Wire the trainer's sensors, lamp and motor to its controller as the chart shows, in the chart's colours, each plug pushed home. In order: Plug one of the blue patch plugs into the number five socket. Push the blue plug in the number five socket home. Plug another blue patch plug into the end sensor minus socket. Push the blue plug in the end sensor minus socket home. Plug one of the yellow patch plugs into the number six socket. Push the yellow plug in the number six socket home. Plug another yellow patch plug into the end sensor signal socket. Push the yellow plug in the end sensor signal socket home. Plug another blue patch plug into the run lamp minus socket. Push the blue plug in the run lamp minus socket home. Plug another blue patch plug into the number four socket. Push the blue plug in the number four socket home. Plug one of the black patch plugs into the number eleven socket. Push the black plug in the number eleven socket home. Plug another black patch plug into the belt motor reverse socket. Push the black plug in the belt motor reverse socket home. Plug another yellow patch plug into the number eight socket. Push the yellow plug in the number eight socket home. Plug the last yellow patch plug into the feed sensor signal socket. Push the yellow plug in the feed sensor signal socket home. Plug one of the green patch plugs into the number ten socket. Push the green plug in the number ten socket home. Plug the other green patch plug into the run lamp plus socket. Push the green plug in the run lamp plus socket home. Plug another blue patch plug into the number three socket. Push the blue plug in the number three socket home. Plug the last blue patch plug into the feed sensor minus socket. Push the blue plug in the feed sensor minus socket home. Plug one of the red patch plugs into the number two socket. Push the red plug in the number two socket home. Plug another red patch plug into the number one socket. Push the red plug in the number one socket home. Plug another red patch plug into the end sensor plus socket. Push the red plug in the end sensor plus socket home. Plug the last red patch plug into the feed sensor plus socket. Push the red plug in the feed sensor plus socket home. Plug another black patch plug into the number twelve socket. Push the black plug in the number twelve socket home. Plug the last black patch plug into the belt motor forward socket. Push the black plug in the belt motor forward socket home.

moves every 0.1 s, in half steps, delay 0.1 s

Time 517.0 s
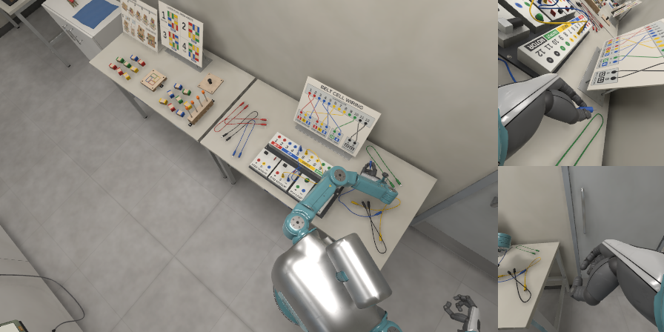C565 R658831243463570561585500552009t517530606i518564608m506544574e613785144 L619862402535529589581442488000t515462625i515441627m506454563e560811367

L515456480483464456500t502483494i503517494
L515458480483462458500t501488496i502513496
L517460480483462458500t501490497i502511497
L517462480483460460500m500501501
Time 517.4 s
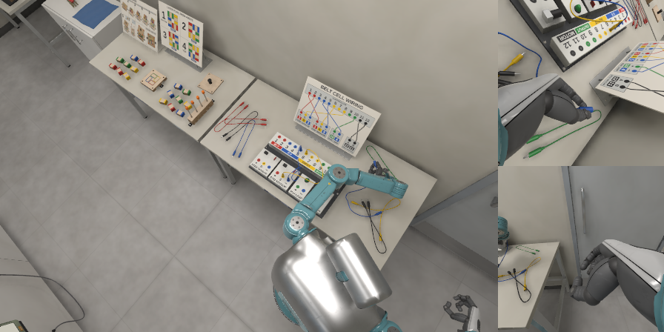C565 R658831243463570561585500552009t517530606i518564608m506544574e613785144 L621853397519532593557420516000t515463625i515441627m506454563e561808367

L517466480482458462500
L517466478482458462500
L517468480484456464500
L517468480484454464500
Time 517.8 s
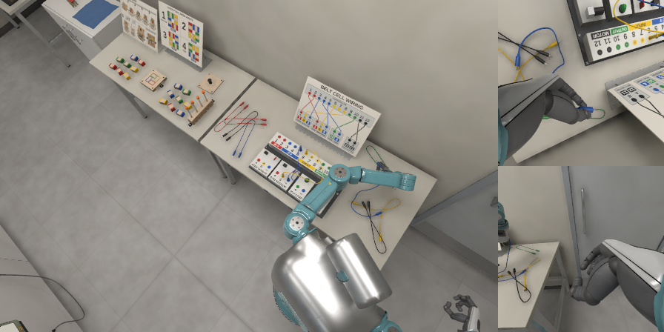C565 R658831243463570561585500552009t517530606i518564608m506544574e613785144 L624846393503539592529412537000t515463625i516441627m506455564e563806366

L517468480482454466500
L517466480482454468500
L517466480483452470500
L517468480483452470500
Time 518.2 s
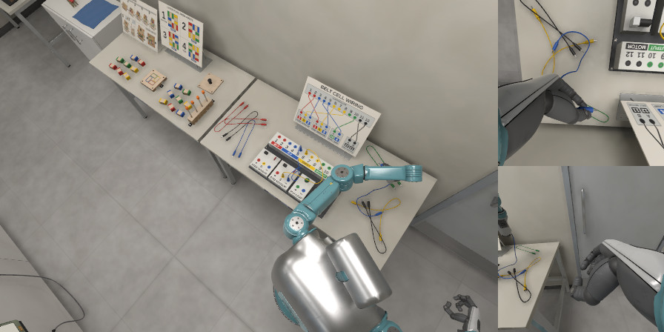C565 R658831243463570561585500552009t517530606i518564608m506544574e613785144 L626840389483552584491415551000t515463625i516441627m506455564e566803363

L515468480481452470500e506468501
L515466480481450472500e500466502
L512464481481450474500t501489497i502512496e500474500
L515464480481450474500
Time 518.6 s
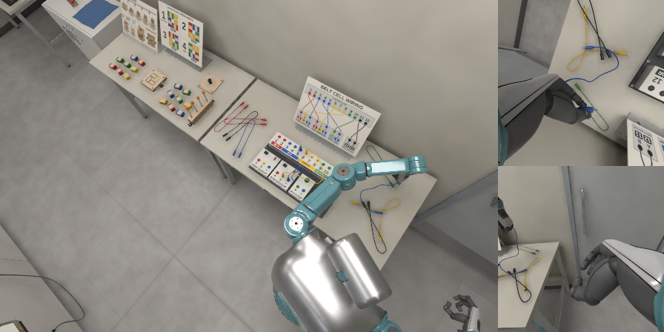C565 R658831243463570561585500552009t517530606i518564608m506544574e613785144 L629834384468567567455427552000t515463625i516441627m506455564e568798362

L513462479481450474500
L511462479479450475500
L511460479479450475500
L511458479477448475500
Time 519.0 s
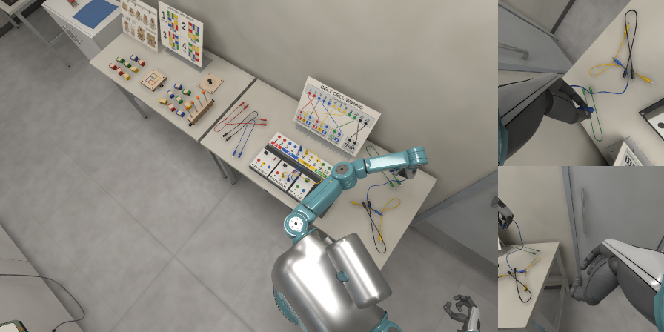C565 R658831243463570561585500552009t517530606i518564608m506544574e613785144 L631826378462582543426445539000t515463625i516441627m506455564e567795363

L509456477477450477500
L507452477477450477500
L505450476475450477500
L505448476475450475500
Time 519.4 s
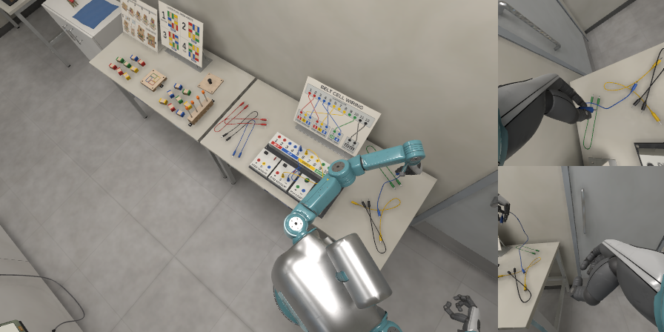C565 R658831243463570561585500552009t517530606i518564608m506544574e613785144 L634817372467593514408465515000t515463625i516441627m506455564e565794365

L503446476473452475500
L501442474471454474500e475500523
L497438471471454474500e475504521
L495434471469454474500
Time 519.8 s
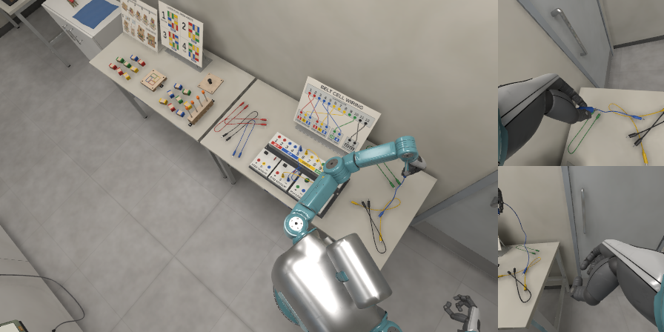C565 R658831243463570561585500552009t517530606i518564608m506544574e613785144 L635803365488598484403485483000t515463625i516441627m506455564e559795370

L494430469467458472500
L492426467465460472500
L488422464465462470500
L486418464464464467500
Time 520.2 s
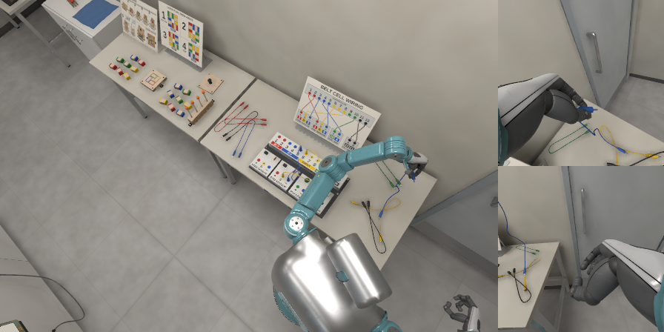C565 R658831243463570561585500552009t517530606i518564608m506544574e612785144 L634787357517591461410498456000t515463625i516441627m506455564e556797373

L484412462462468465500
L483408460460470465500
L483404458460476465500
L483404458458480465500t500487496i501513496
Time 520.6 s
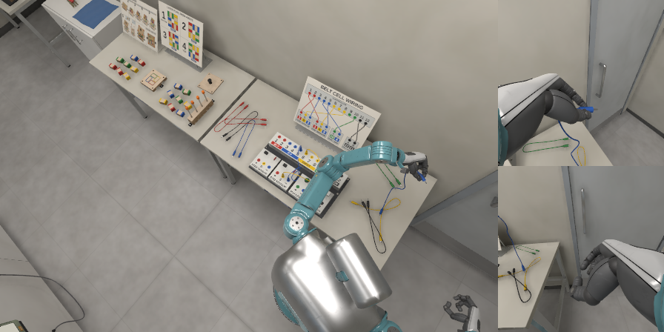C565 R658831243463570561585500552009t517530606i518564608m506544574e613785144 L632767348549569446422505437000t515463625i516441627m506455564e555799373

L486412462458484467500t501489497i501511497
L491426471461488473500t501488496i502512496
L496454483474494483500
L499482494t501489497
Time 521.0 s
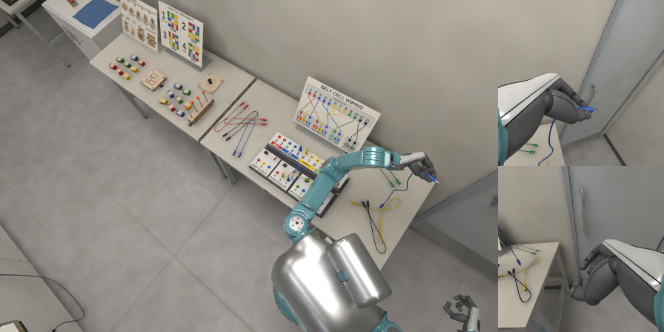C565 R658831243463570561585500552009t517530606i518564608m506544574e613785144 L631751342565542437429503429000t515463625i516441627m506455564e558799371

Li501511497
L500500500
hold
L500498498498500500500
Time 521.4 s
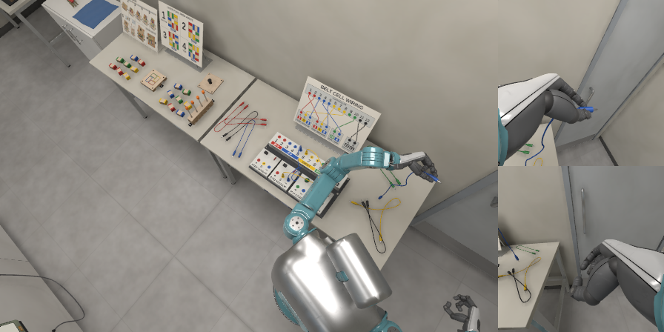C565 R658831243463570561585500552009t517530606i518564608m506544574e613785144 L631750342565541436429503429000t515463625i516440627m506455564e558799371

L500488496490498497500
L499478494485498494500
L499484494489498495500
L500494498
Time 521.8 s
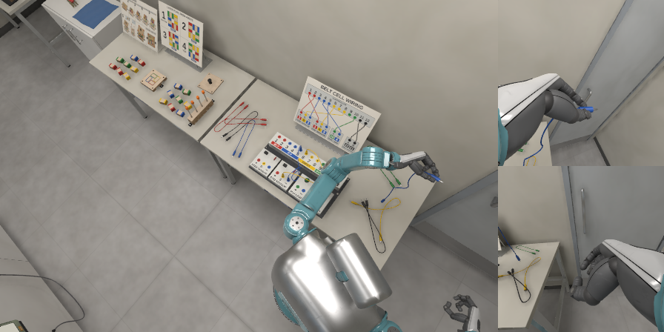C565 R658831243463570561585500552009t517530606i518564608m506544574e613785144 L631747341567535434430499428000t515463625i516440627m506455564e559799371

hold
hold
hold
hold
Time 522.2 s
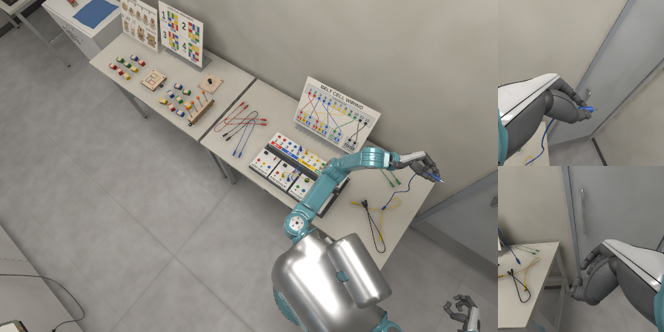C565 R658831243463570561585500552009t517530606i518564608m506544574e613785144 L631747340567534434430499428000t515463625i516440627m506455564e559799370

hold
hold
hold
hold
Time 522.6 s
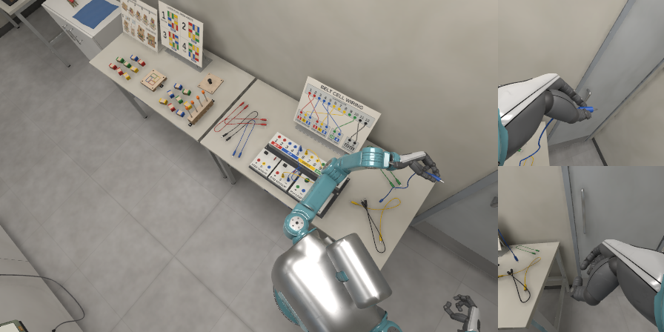C565 R658831243463570561585500552009t517530606i518564608m506544574e613785144 L631747340567534434430499428000t515463625i516440627m506455564e559799370

hold
hold
hold
hold
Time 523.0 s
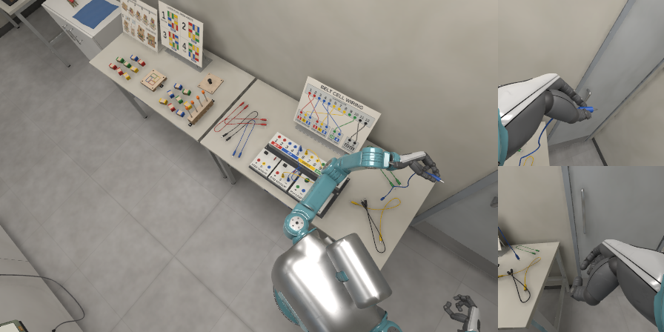C565 R658831243463570561585500552009t517530606i518564608m506544574e613785144 L631747340567534434430499428000t515463625i516440627m506455564e559799370

hold
hold
hold
hold
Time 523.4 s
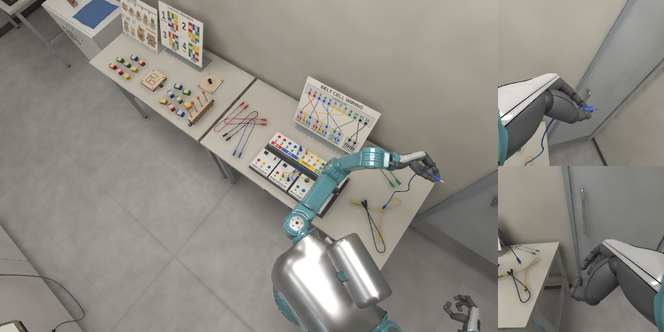C565 R658831243463570561585500552009t517530606i518564608m506544574e613785144 L631747340567534434430499428000t515463625i516440627m506455564e559799370

hold
hold
hold
hold
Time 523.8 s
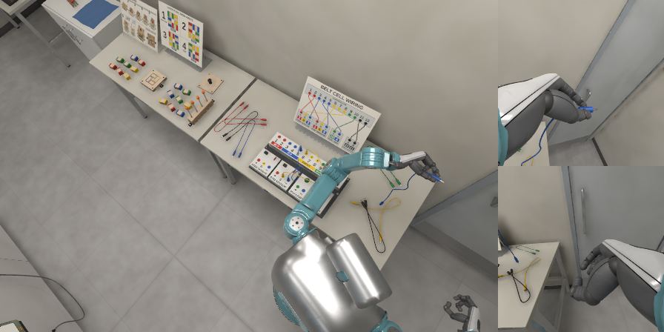C565 R658831243463570561585500552009t517530606i518564608m506544574e613785144 L631747340567534434430499428000t515463625i516440627m506455564e559799370

hold
hold
hold
hold
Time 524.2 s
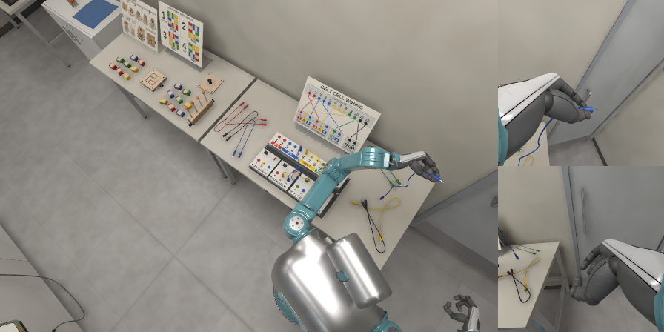C565 R658831243463570561585500552009t517530606i518564608m506544574e613785144 L631747340567534434430499428000t515463625i516440627m506455564e559799370

hold
hold
hold
hold
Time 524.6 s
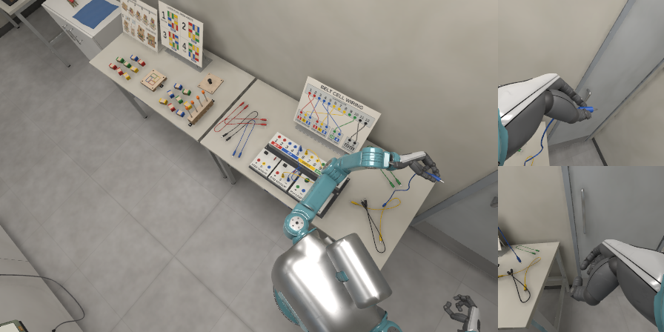C565 R658831243463570561585500552009t517530606i518564608m506544574e613785144 L631747340567534434430499428000t515463625i516440627m506455564e559799370

hold
hold
hold
hold
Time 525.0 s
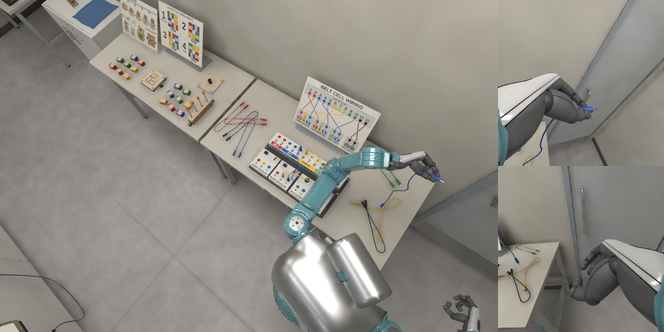C565 R658831243463570561585500552009t517530606i518564608m506544574e613785144 L631747340567534434430499428000t515463625i516440627m506455564e559799370

hold
hold
Lt500490497i502513496m500500501
L500500504500502500500
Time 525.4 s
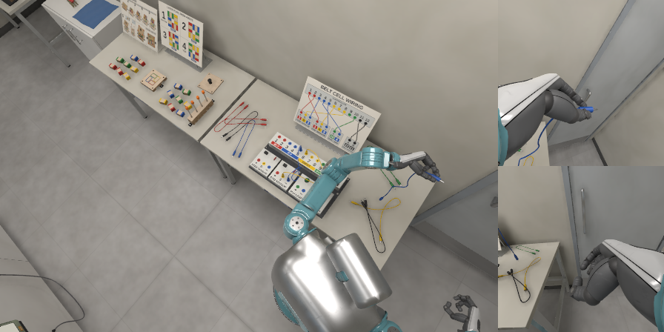C565 R658831243463570561585500552009t517530606i518564608m506544574e613785144 L631747340567534434430499428000t515463625i516440627m506455564e559799370

L501504524500506500500
L503508547500512500500
L501510557500516500500
L501508557500516500500
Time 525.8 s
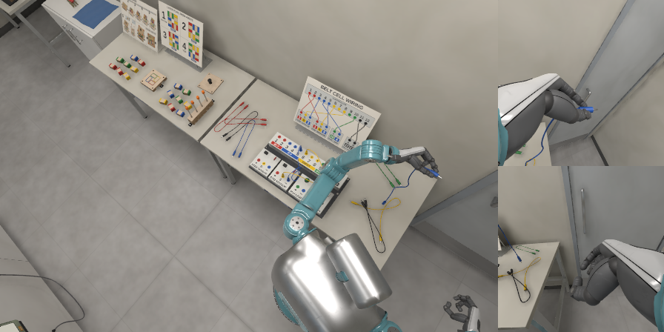C565 R658831243463570561585500552009t517530606i518564608m506544574e613785144 L631748348562534429425499434000t515463625i516441627m506455565e557801372

L504508555500516500500
L504510555500516498500
L504510555500516498500
L502510555500514500500
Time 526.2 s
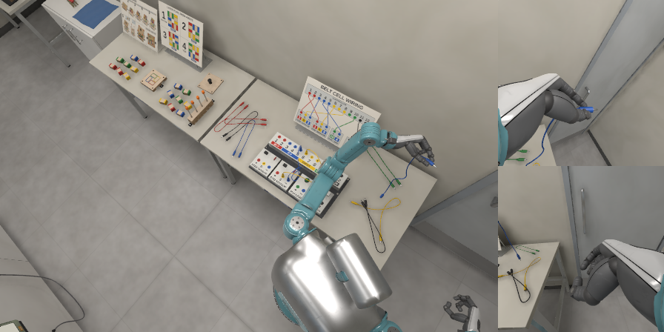C565 R658831243463570561585500552009t517530606i518564608m506544574e612785144 L631750360553534422418500443000t515463625i516441627m506455565e555801373

L502508555500514500500
L504510555500514500500
L504508555500516500500
L502516551500514500500
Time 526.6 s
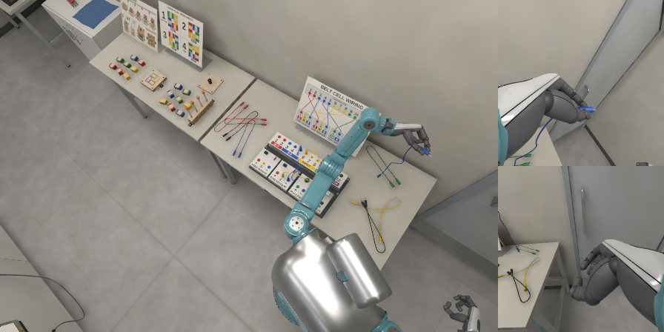C565 R658831243463570561585500552009t517530606i518564608m506544574e612785144 L631752370546534418413500452000t515463625i516441627m506455565e554798374

L497548528t501489497
L489578509t501490497i501512496m500500499
L474594499
L456594499
